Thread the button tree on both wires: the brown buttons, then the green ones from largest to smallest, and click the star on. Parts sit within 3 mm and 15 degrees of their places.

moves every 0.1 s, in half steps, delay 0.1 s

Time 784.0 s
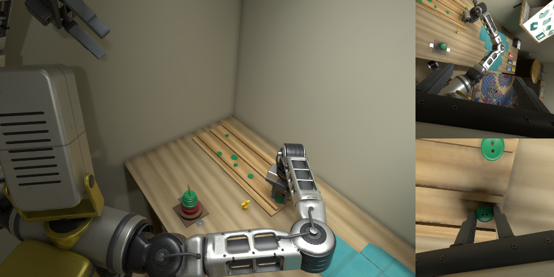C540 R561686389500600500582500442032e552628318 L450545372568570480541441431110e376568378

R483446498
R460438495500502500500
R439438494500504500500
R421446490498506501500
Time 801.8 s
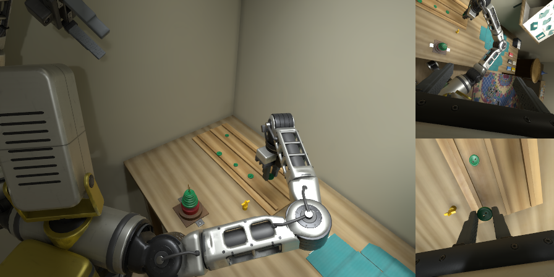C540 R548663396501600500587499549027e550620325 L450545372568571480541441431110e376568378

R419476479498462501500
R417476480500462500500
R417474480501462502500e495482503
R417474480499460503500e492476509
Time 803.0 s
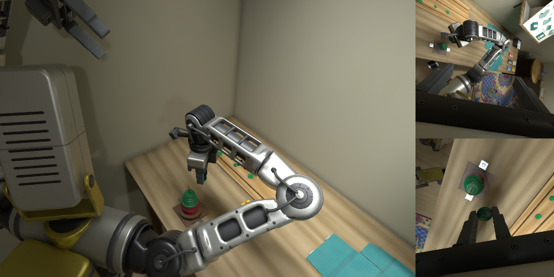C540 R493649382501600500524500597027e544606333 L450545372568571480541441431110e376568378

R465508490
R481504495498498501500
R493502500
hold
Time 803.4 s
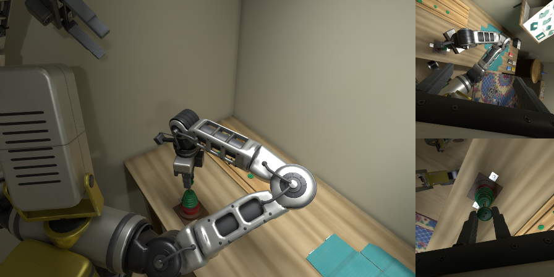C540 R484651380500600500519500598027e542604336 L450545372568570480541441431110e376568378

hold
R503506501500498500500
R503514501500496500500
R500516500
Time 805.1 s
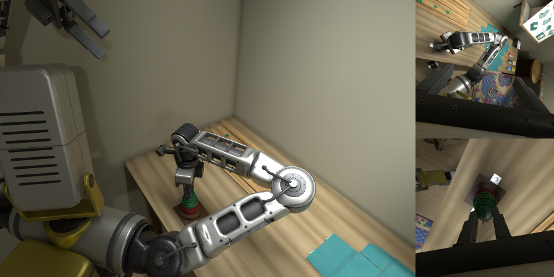C540 R484662380500600500517500598027e543608338 L450545372568570480541441431110e376568378

hold
hold
R500482500e496488493
R500454500e492478491
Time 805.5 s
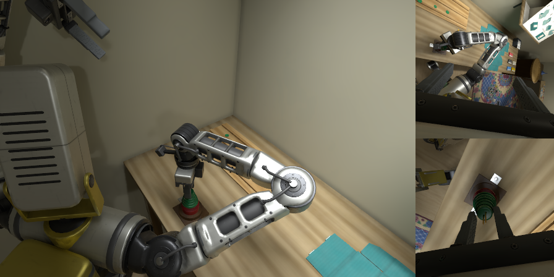C540 R484662380500600500517500598032e543608338 L450545372568570480541441431110e376568378

R505434513500502500500e490476494
R515434535500506500500
R525454560500512500500
R532484581500520500500
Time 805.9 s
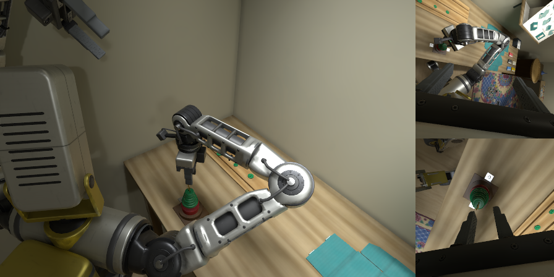C540 R487649385499600500521500598032e541604337 L450545372568570480541441431110e377568378

R536510592500528500500
R536528592502532499500e484502541
R536538588501534497500
R535542581501536497500
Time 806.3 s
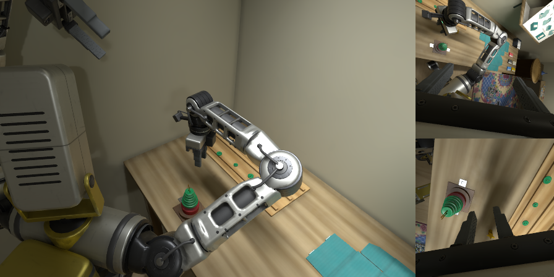C540 R494651404500600500540500591032e538604346 L450545372568571480541441431110e376568378

R534546580502536499500
R534548580503536501500
R532548581502536499500
R533548582502534499500
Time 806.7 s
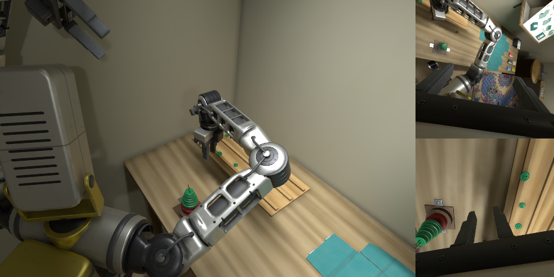C540 R501661421500600500563501578032e535607355 L450545372568570480541441431110e376568378

R531548579500530500500e468520553
R530544573500526500500
R524538562502520499500
R520536551502516499500
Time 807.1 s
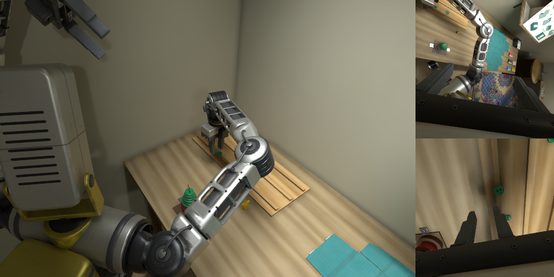C540 R508670437500600499578501562032e528612367 L450545372568570480541441431110e376568378

R516532539502510499500
R512526530
R508518518502502499500
R502508508
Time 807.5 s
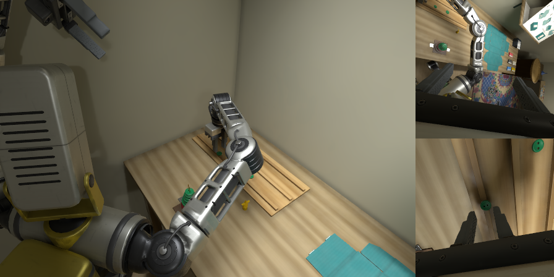C540 R511676445500600500582500558032e523617374 L450545372568570480541441431110e376568378

hold
hold
R500518500
R500534500
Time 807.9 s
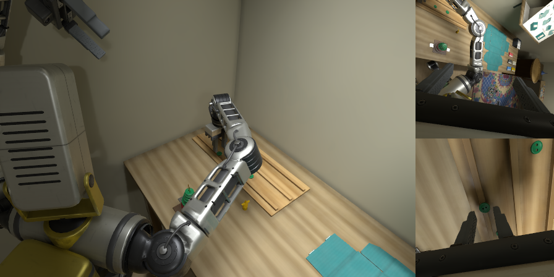C540 R511677445500600500582500557032e522618374 L450545372568570480541441431110e376568378

R499536498
R499524498
R500512500
hold
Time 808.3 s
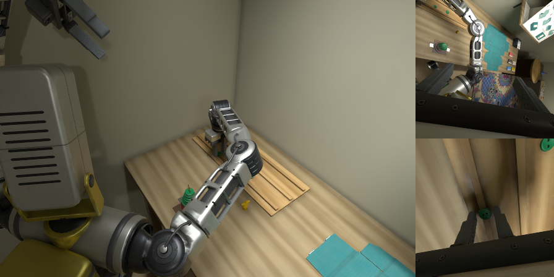C540 R511683445500600500582500557032e523621374 L450545372568570480541441431110e376568378

hold
R500500500
R500500500500500500486
hold
hold
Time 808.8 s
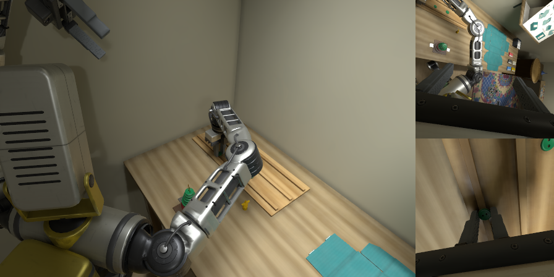C540 R511684445500600500582500557022e523621375 L450545372568570480541441431110e376568378

hold
R500496500500500500494
R499476498
R496452493500496500500
R489438472500484500500
R480436449500470500500
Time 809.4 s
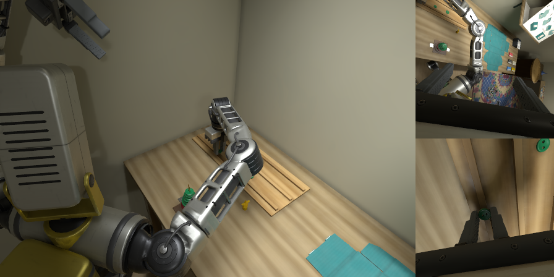C540 R511679445500600500582500558022e523619374 L450545372568570480541441431110e376568378

R470440427500456500500
R465448414498446501500e537462440
R464454408498440501500
R462456404498436501500
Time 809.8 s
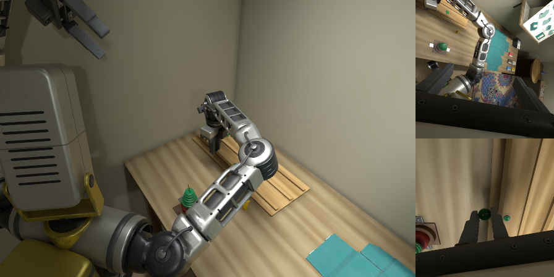C540 R505666431500600501560499580022e531610363 L450545372568570480541441431110e376568378

R462454404498432501500
R461454407497430499500
R461456407497432499500
R463462406498436501500e517488453
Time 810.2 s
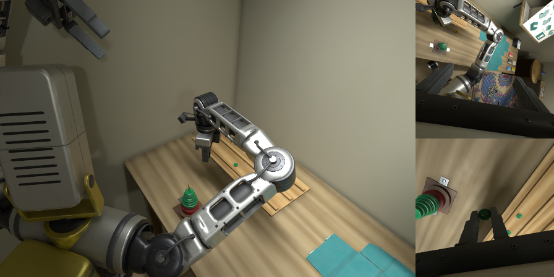C540 R497656410500600501515499599022e537607351 L450545372568570480541441431110e376568378

R464472408498444501500
R465484414498452501500
R468496428498464501500
R474504439498474501500
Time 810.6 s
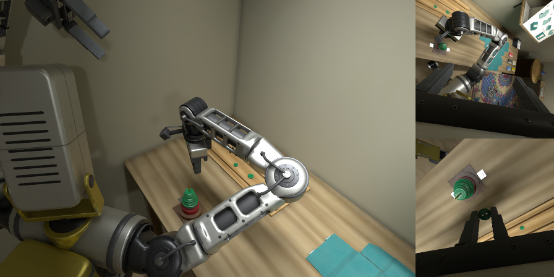C540 R489650391500600501474499596022e541605341 L450545372568570480541441431110e376568378

R480508454498486501500
R486508467498494501500
R492504482
R497502495
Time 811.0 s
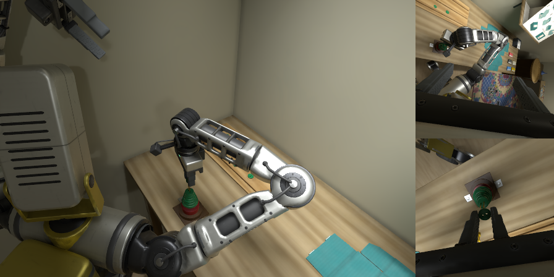C540 R485651380500600500462500592022e542606338 L450545372568570480541441431110e376568378

hold
hold
R500506500
R500514500500498500500
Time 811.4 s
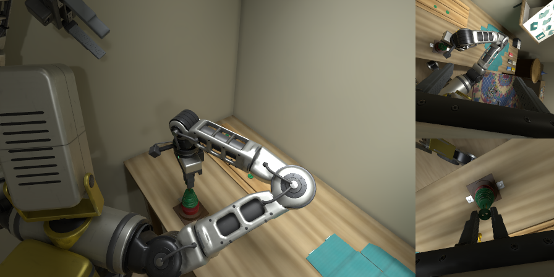C540 R484651380500600500462500592022e543607338 L450545372568570480541441431110e376568378

R500516500
R500516500e499500498
R500518500
R500518500
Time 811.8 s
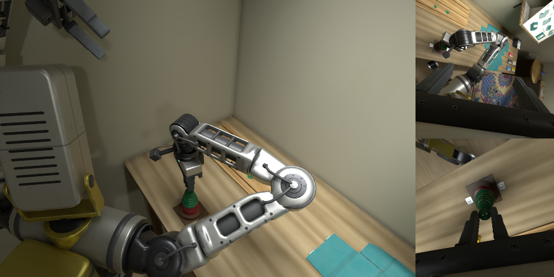C540 R484655380500600500461500592022e543607338 L450545372568570480541441431110e376568378

R500520500
R500520500
R500518500
R500516500
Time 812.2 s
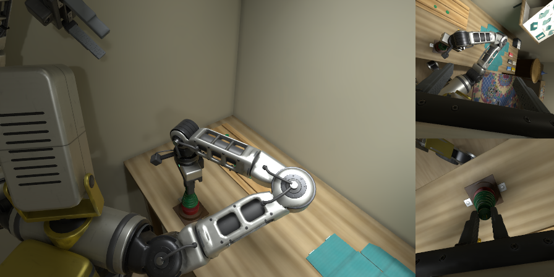C540 R484659380500600500461500592022e543609338 L450545372568570480541441431110e376568378

R500510500
hold
hold
R500500500500500500510
hold
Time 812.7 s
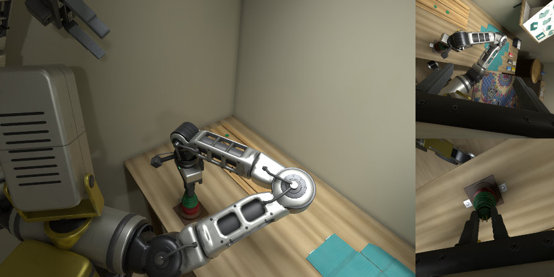C540 R484661380500600500461500592022e544610339 L450545372568570480541441431110e376568378

hold
hold
R500494500
R500466500
R505440504
